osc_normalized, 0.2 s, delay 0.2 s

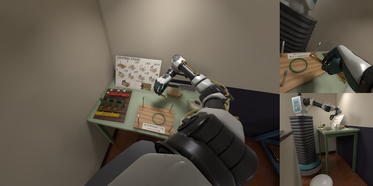R 328 -423 1043, -14 40 -91, 8 92 39, 8, tips 15 32 125, 22 54 126, 3 56 125, -13 53 121, -28 50 110. Base. Head -36 49. Camera 54 -53 1548, 53 -38 -75, -59 -81 0

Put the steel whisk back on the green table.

[-0.092, -0.163, -0.099, -0.116, -0.131, 0.131, 1.00, 0.000, 0.000, 0.000, 0.000, 0.000, 0.000, 0.000, 0.000, 0.000, 0.000, 0.000, 0.000, 0.000, 0.000, 0.000, 0.000, 0.000, 0.000, 0.000, 0.000]
